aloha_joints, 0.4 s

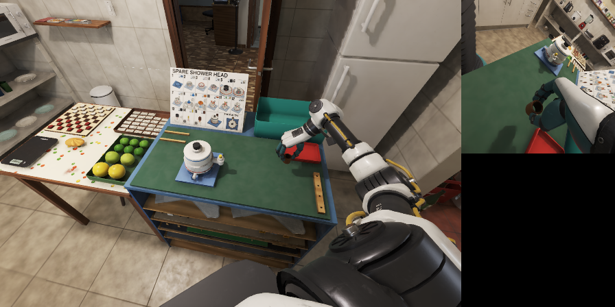R joints 16 57 75 89 -87 -73, 407 -505 111, 0 0 -100, 47 88 -1, 25, tips 15 26 124, 24 66 126, 7 66 125, -10 40 60, -21 40 54. Torso joints 439. Base. Camera 60 -46 701, 59 -33 -73, -48 -87 0
[0.276, 0.990, 1.309, 1.557, -1.514, -1.281, 0.26, 0.015, 0.026, 0.124, 0.024, 0.066, 0.126, 0.007, 0.066, 0.125, -0.010, 0.040, 0.060, -0.021, 0.040, 0.054, 0.439, 0.000, 0.000, 0.000]

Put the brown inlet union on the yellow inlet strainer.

[0.425, 0.852, 1.453, 1.435, -1.683, -1.148, 0.11, 0.016, 0.035, 0.121, 0.023, 0.060, 0.124, 0.007, 0.061, 0.123, -0.010, 0.041, 0.057, -0.021, 0.040, 0.052, 0.439, 0.000, 0.000, 0.000]
